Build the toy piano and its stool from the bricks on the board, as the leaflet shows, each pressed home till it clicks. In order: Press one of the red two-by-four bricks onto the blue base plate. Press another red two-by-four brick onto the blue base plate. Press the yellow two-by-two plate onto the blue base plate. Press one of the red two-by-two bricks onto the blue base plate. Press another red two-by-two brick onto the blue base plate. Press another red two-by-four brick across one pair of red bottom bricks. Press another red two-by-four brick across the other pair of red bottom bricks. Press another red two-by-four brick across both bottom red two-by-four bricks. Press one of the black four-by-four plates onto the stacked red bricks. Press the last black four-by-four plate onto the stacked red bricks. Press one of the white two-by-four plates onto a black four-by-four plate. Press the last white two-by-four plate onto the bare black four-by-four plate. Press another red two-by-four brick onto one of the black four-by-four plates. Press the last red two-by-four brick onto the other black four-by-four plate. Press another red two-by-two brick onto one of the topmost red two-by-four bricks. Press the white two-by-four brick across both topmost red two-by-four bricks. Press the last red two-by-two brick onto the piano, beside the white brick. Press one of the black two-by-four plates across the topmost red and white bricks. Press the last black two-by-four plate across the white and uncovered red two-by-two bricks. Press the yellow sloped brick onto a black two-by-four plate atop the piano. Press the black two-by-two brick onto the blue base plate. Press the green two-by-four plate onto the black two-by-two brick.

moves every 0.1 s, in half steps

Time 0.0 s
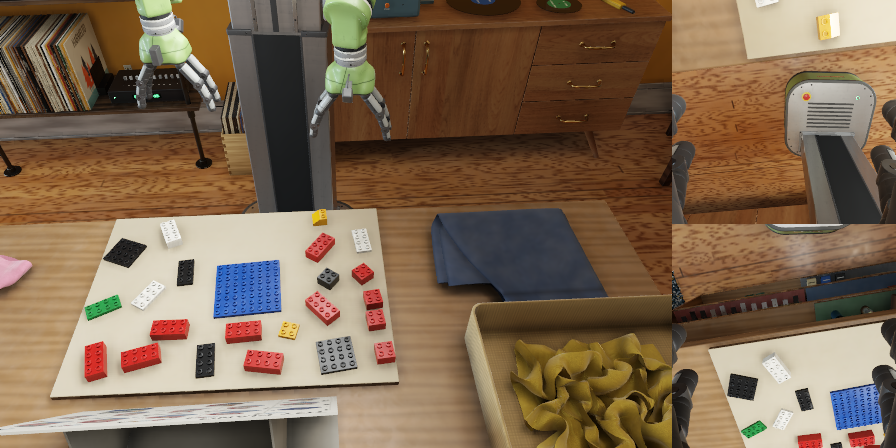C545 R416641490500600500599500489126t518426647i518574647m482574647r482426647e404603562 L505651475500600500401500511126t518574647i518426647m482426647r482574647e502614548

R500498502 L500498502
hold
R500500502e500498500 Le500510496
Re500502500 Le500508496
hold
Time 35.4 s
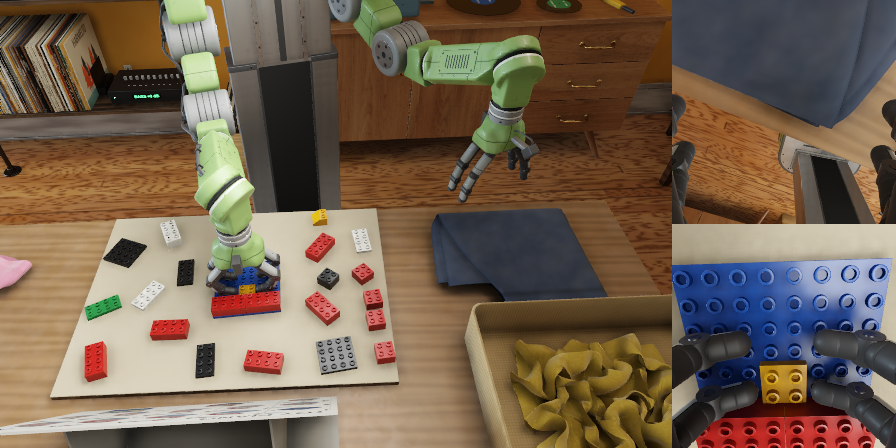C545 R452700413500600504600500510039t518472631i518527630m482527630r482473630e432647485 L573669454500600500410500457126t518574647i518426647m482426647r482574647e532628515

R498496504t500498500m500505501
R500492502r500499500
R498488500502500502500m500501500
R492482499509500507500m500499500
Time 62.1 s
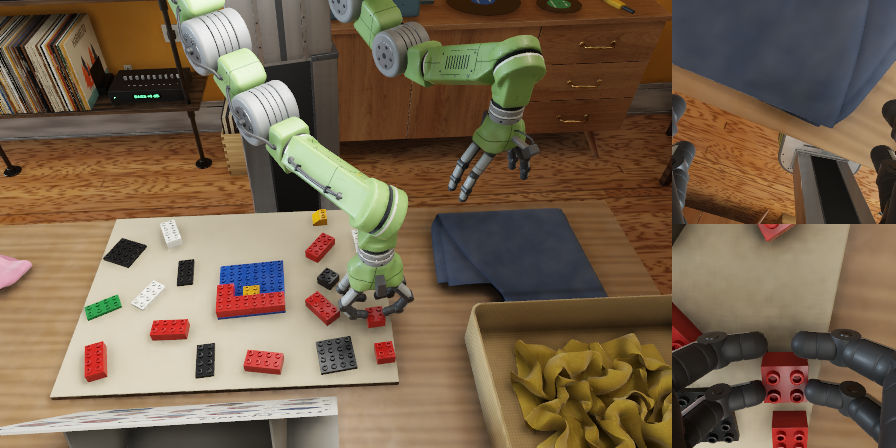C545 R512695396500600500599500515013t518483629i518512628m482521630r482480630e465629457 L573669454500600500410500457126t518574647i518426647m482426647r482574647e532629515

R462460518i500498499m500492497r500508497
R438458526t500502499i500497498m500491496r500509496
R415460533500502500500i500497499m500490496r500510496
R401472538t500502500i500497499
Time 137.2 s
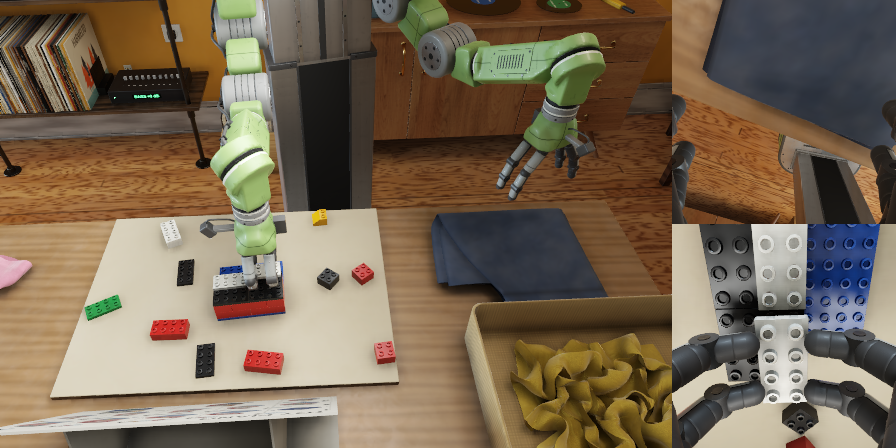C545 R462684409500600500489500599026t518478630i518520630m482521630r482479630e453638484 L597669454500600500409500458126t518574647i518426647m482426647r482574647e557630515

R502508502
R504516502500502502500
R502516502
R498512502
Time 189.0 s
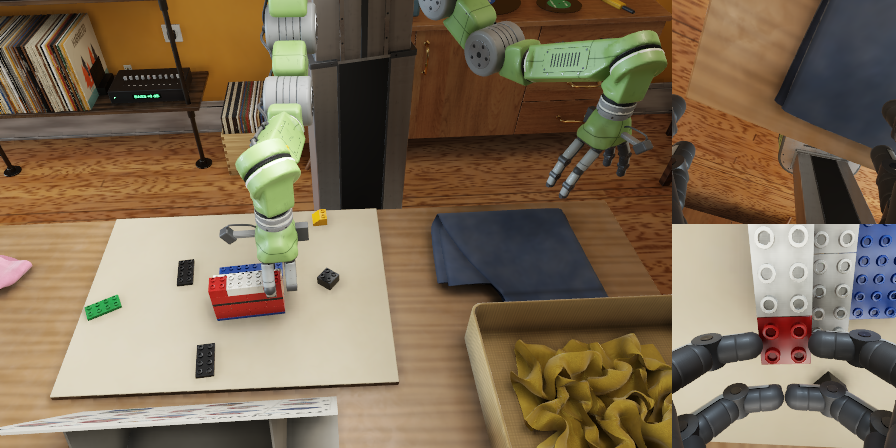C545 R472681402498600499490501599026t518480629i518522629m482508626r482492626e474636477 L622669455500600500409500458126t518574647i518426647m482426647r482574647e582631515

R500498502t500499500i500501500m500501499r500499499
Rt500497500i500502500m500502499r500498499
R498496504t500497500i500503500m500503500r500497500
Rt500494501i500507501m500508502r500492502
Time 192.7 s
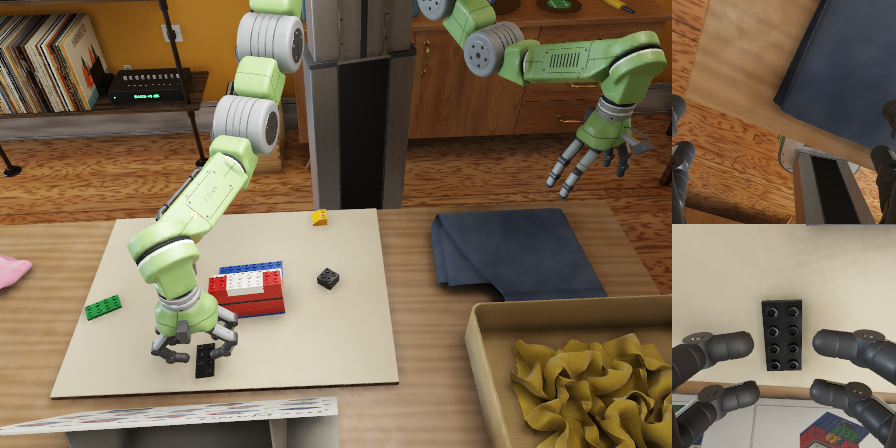C545 R438692373500600500599500513034t518475630i518525630m482524630r482476630e458629448 L622669454500600500409500458126t518574647i518426647m482426647r482574647e582630515

R500512504t501500500i500500501m500501501r500499501
R500514504t501500500
R500516504t500499501
R500516502i500501500m500501500
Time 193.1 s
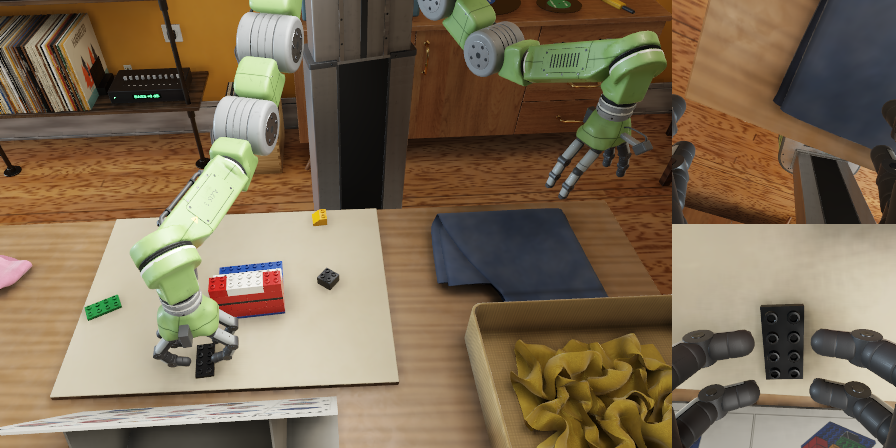C545 R438696373500600500599500513033t519475631i518524631m482525631r482475631e458629448 L622669454500600500409500458126t518574647i518426647m482426647r482574647e582630515

R500524502498498500500t499500500
R500528502
R500526502
R500516502
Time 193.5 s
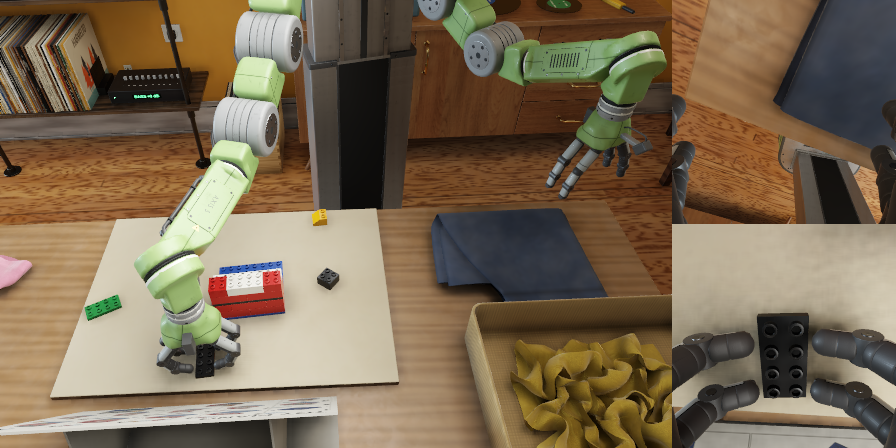C545 R438701373500600500599500514034t518475631i518525631m482525631r482475631e458630447 L622669454500600500409500458126t518574647i518426647m482426647r482574647e582630515

hold
R500500504
hold
hold
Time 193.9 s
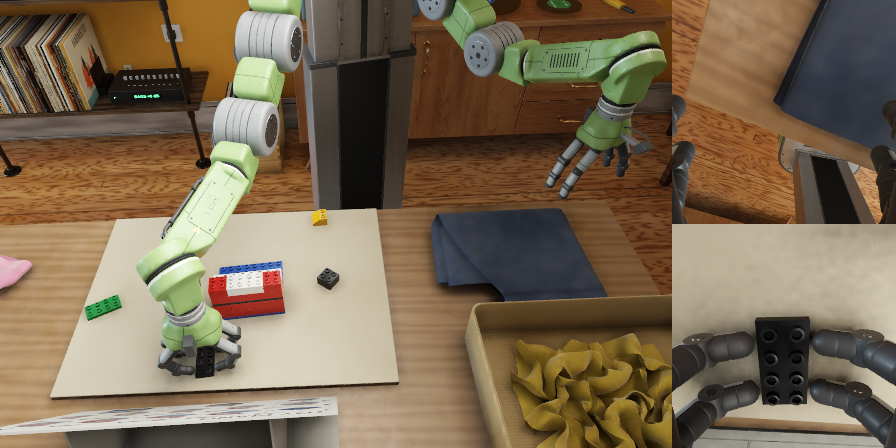C545 R438702373500600500599500514034t518475631i518525630m482525631r482475631e458630448 L622669454500600500409500458126t518574647i518426647m482426647r482574647e582630515

R500500502
Rt500503500i500497500m500497500r500503500
Rt500505500i500495500m500495500r500505500
hold
Rt500499500i500499500m500499500r500501500
Rt500501499i500495498m500496498r500504498
Rt500505497i500491496m500491496r500509496
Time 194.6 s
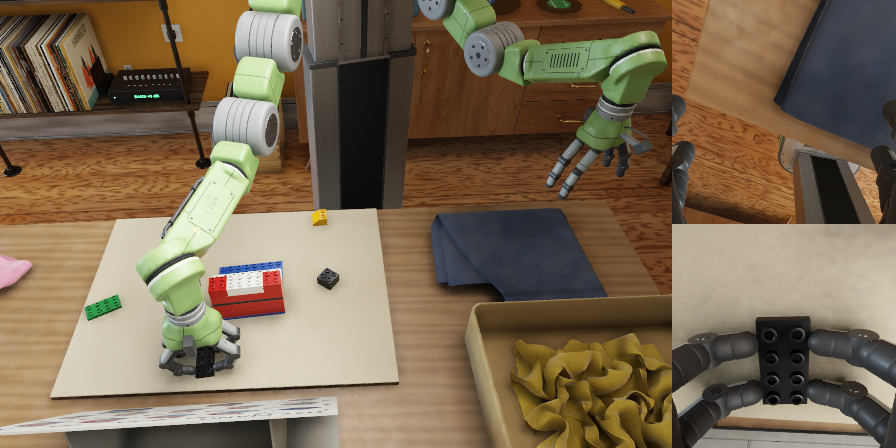C545 R438702373500600500599500514028t518478630i518522630m482522630r482478630e458630447 L622669454500600500409500458126t518574647i518426647m482426647r482574647e582630515

Rt500508496i500487494m500488494r500513494
Ri500489495
Rt500506497r500511495
R500496502
R500490502
R500478504
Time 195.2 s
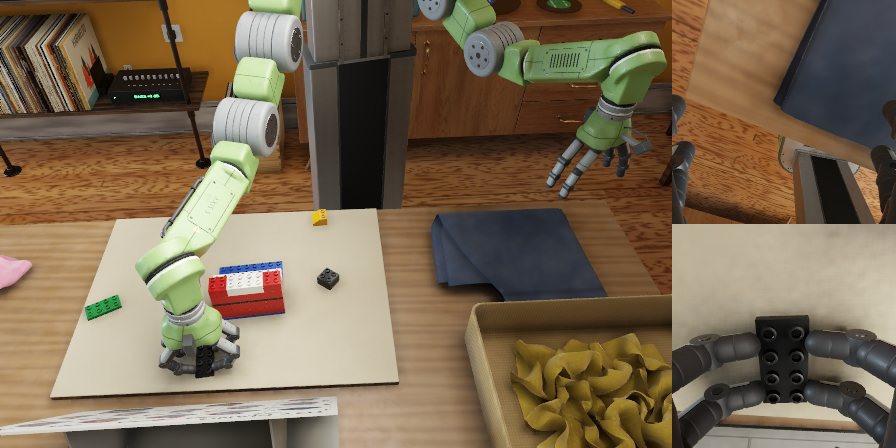C545 R438701373500600500599500514026t518479630i518521630m482521630r482479630e458630448 L622669454500600500409500458126t518574647i518426647m482426647r482574647e582630515

R503464508500496500500
R506446516500482500500
R509430527500466500500
R514410537502448500500
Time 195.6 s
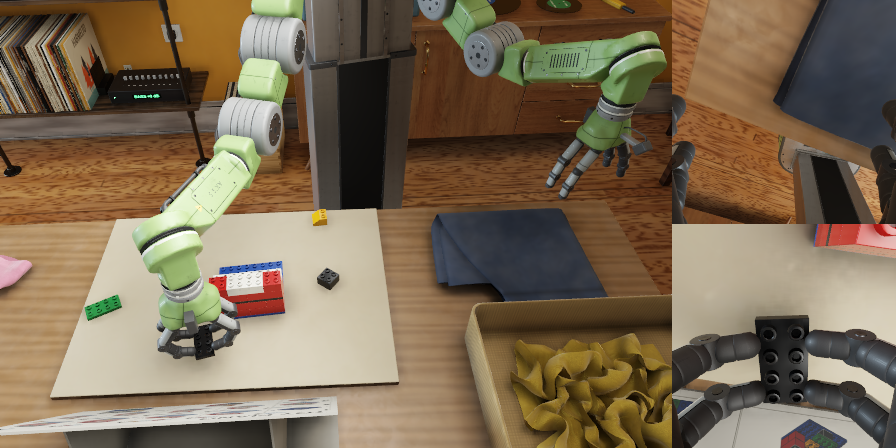C545 R439689377500600499595501531026t518479630i518520630m482521630r482479630e459632451 L622669454500600500409500458126t518574647i518426647m482426647r482574647e582630515

R516400543502432500500
R516412543502424500500
R516438543502420500500
R514466541504420500500
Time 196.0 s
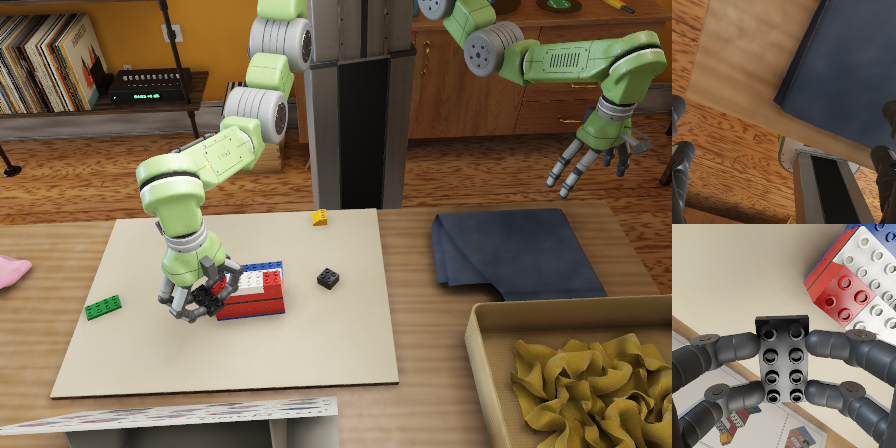C545 R443673386500600498565501576026t518479630i518520630m482521630r482479630e461631458 L622669454500600500409500458126t518574647i518426647m482426647r482574647e582630515

R514488539504420500500
R514502541502422500500
R514510543502424500500
R514514541502434500500
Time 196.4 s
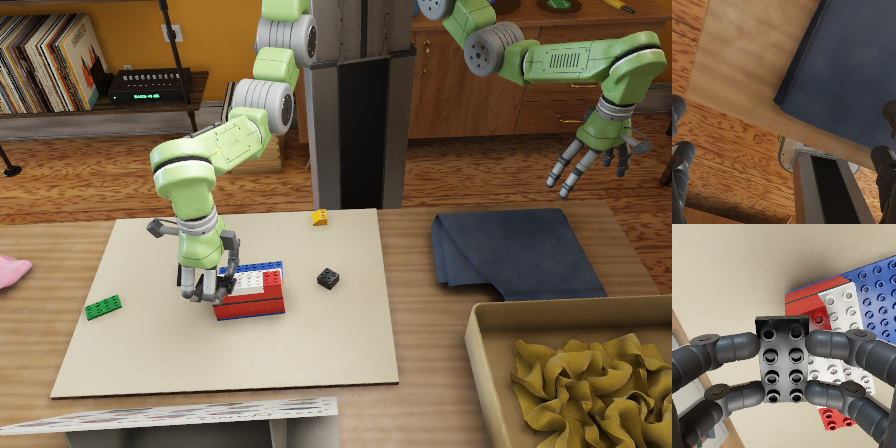C545 R446674394500600499514501599026t518479630i518520630m482521630r482479630e464631466 L622669454500600500409500458126t518574647i518426647m482426647r482574647e582630515

R514514535502446500500
R511510527502464500500
R506506520500478500500
R503502510500490500500
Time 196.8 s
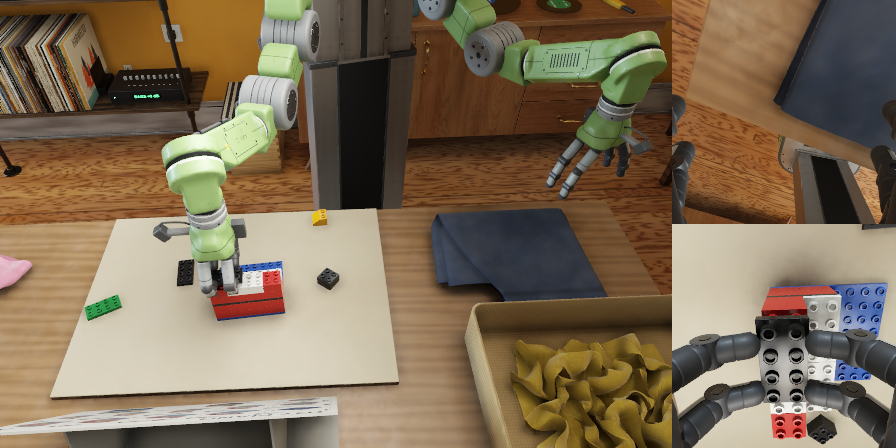C545 R447676399500600500490500600026t518479630i518521630m482521630r482479630e465633471 L622669454500600500409500458126t518574647i518426647m482426647r482574647e582630515

hold
R500498502
hold
R500500502
R500504502500500498500
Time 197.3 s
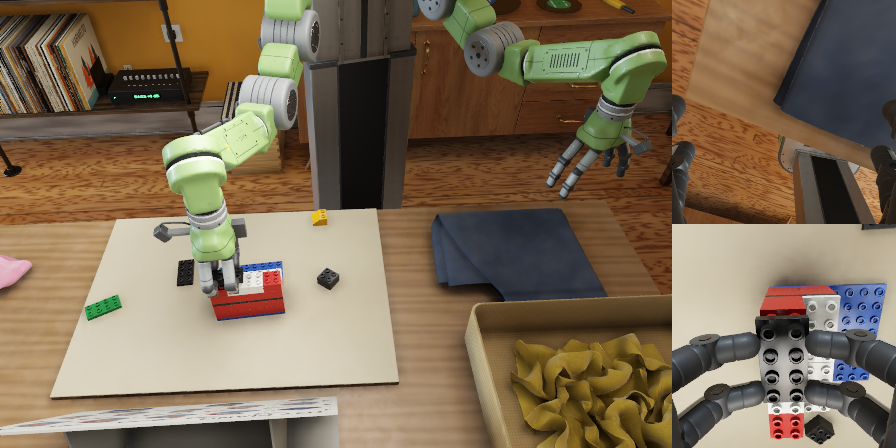C545 R448676399500600500489500599026t518479630i518520630m482521630r482479630e465633472 L622669454500600500409500458126t518574647i518426647m482426647r482574647e582630515

R500508504502500498500
R500510504
R500508502
R500506502
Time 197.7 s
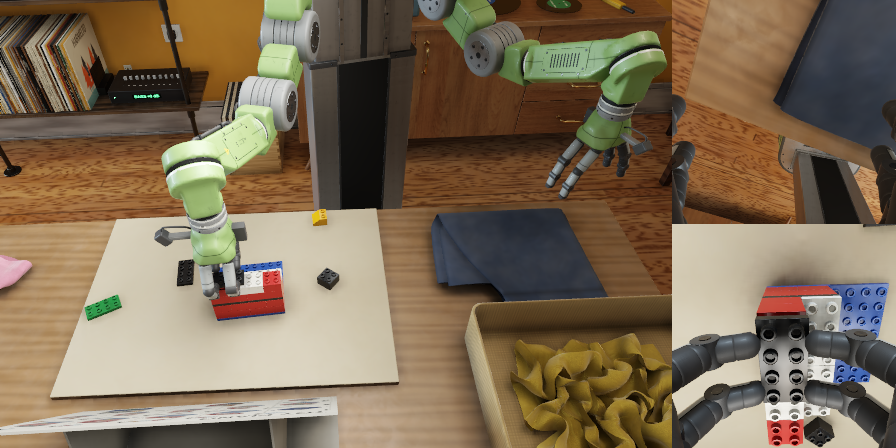C545 R448678399501600501489499599026t518479630i518520630m482521630r482479630e465633471 L622669454500600500409500458126t518574647i518426647m482426647r482574647e582630515

R500506502
R500516504
R501526506
R501536508500500498500
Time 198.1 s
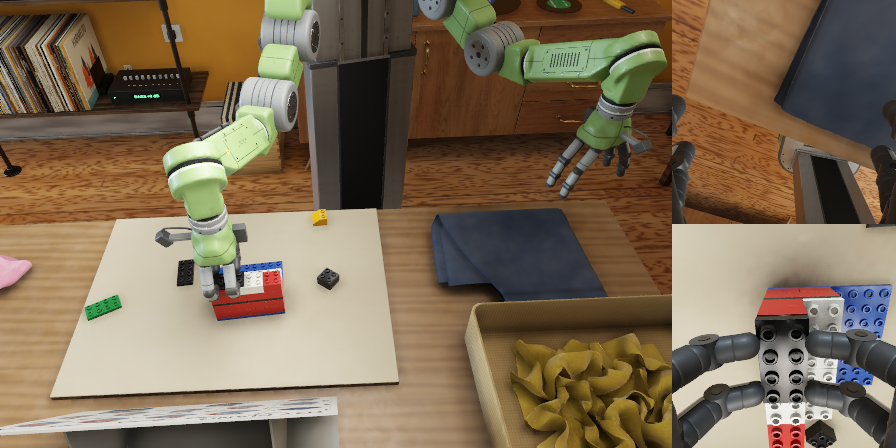C545 R448679399500600500489500599026t518478629i518520629m482521629r482479630e465634472 L622669455500600500409500458126t518574647i518426647m482426647r482574647e582630515

R501542508502500496500m500490496
R501540508504500500500
R501538508504500504500
R501536508502500504500
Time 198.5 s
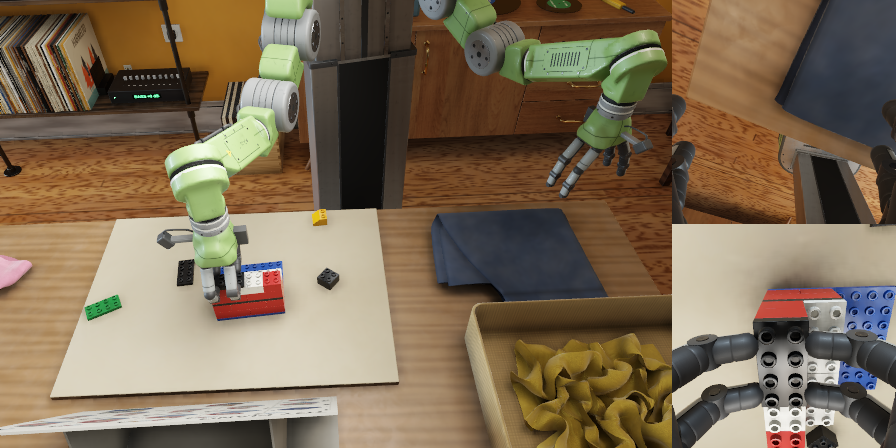C545 R448681399500600499489501599027t518478629i518520628m482521627r482478628e466636472 L623669455500600500409499458126t518574647i518426647m482426647r482574647e582630515

R501530506
hold
R501526508504500500500
hold
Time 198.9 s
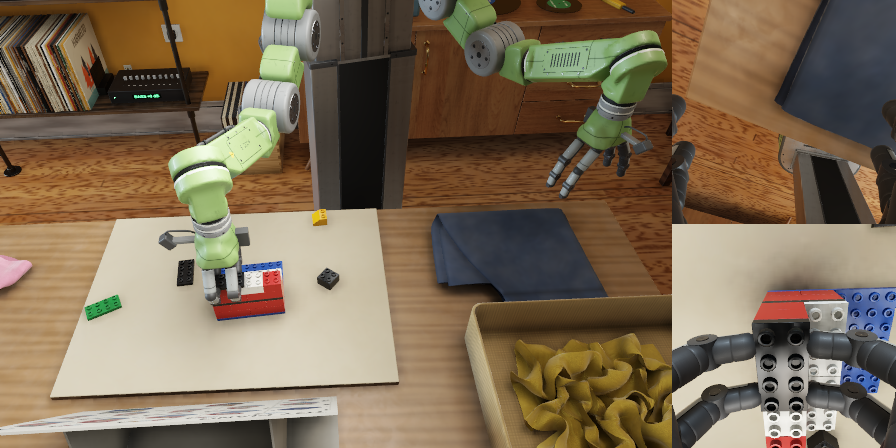C545 R448682399499600499489501599027t518478629i518520628m482521627r482478628e466636473 L622669455500600500409500458126t518574647i518426647m482426647r482574647e582630515

R501524506t500505499i500492498m500492498r500509498
R501512506502500500500t500502500i500497500m500497500r500503500
R500502504500500498500t500499500i500500501m500500501r500500501
R500500502t500499500i500501500m500501500r500499500
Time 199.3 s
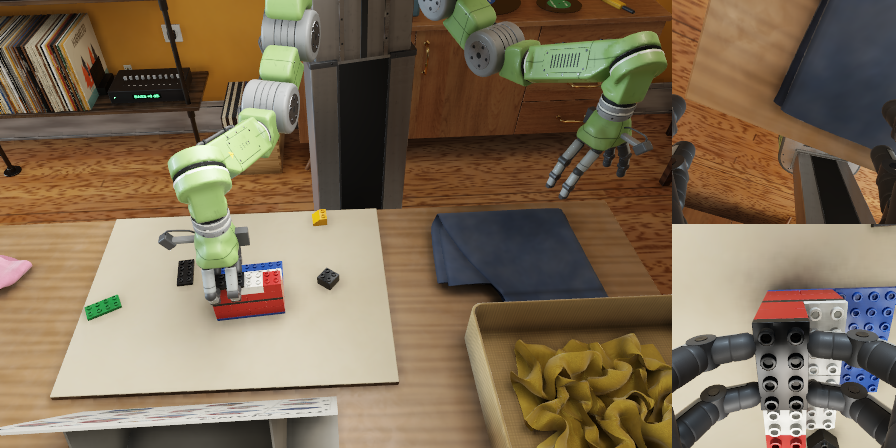C545 R448681399500600499489501599029t518477629i518521628m482522628r482477629e466636473 L622669454500600500409500458126t518574647i518426647m482426647r482574647e582631515

R500500502500500500500t500498500i500502500m500502500r500499500
Rt500497500i500502499m500502499r500498499
R500498504t500496500i500503500m500503500r500496500
R500492502i500503500
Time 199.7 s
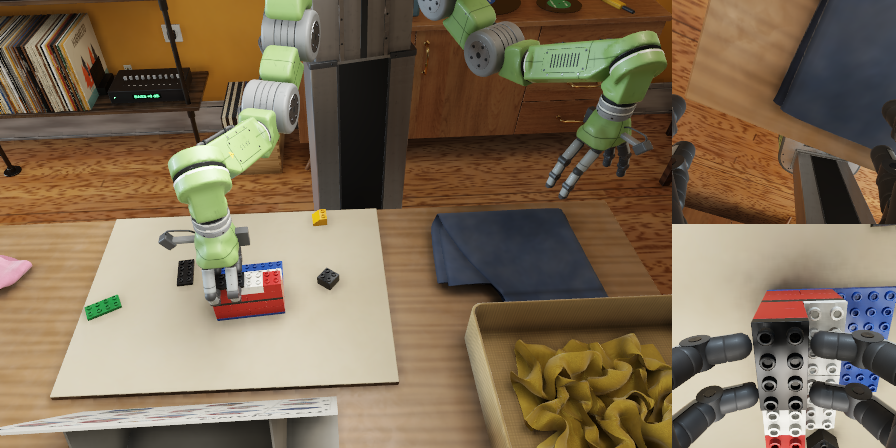C545 R448681399499600499489501599035t518473629i518524628m482524628r482474628e466636473 L622669454500600500409500458126t518574647i518426647m482426647r482574647e582630515

R498486502
R498476504500502500500t500499501i500503501m500502501r500499501
R495468509500506500500i500503502m500503502r500499502
R482466518500522500500r500499502
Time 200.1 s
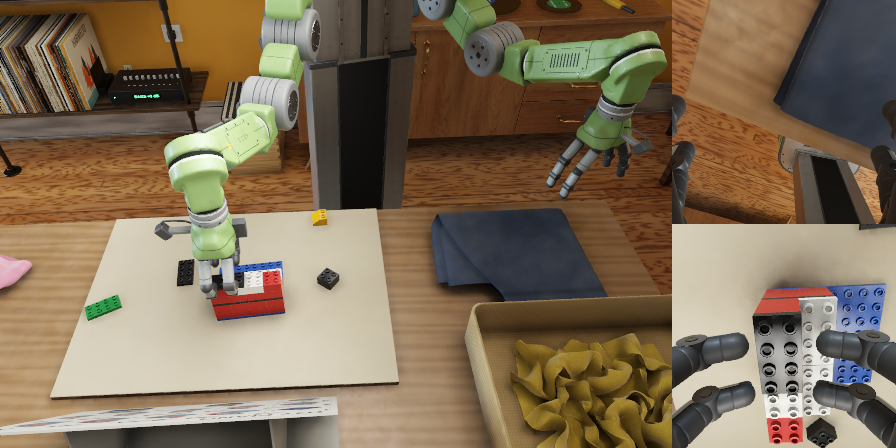C545 R447677400499600498491501600039t518472630i518527629m482526629r482473629e466634473 L622669454500600500409500458126t518574647i518426647m482426647r482574647e582630515

R467470529500542500500t501500501r500499501
R457478536502558498500i500501501m500501501
R456490541502568498500e488494517
R456506539502574500500e490502519
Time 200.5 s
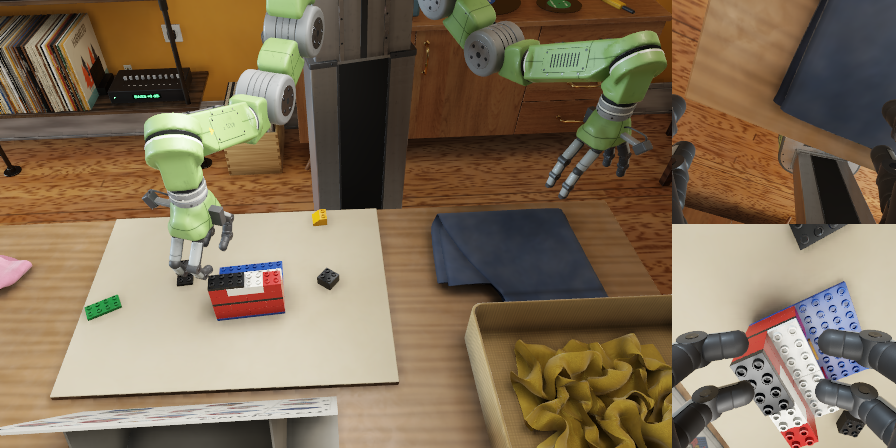C545 R438672408500600499537501593041t519472631i518528630m482528630r482472630e464633477 L622669454500600500409500458126t518574647i518426647m482426647r482574647e582630515

R459520536502574500500e492514521
R459534536500574500500
R459544536500574500500
R458550538500574500500
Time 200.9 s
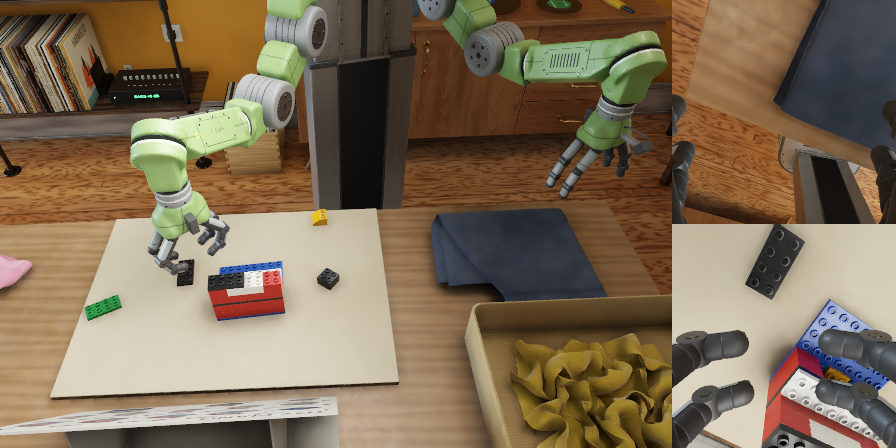C545 R429680415500600499580500559041t519472631i518528631m482528630r482472630e462638482 L622669454500600500409500458126t518574647i518426647m482426647r482574647e582630515

R458548538500572500500
R461544536500562500500
R467538531500548500500
R474528525500534500500
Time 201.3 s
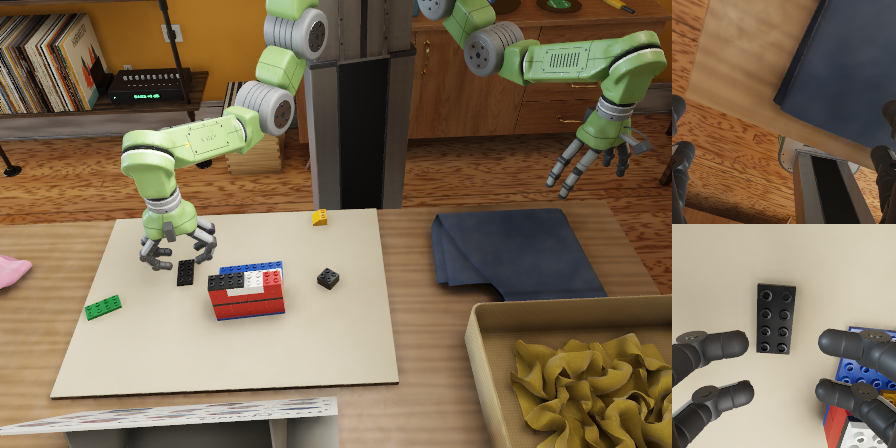C545 R421690422500600499598500521041t519472631i518528631m482528630r482472630e461645486 L622669454500600500409500458126t518574647i518426647m482426647r482574647e582630515

R482518518500522500500
R491508509
hold
hold
hold
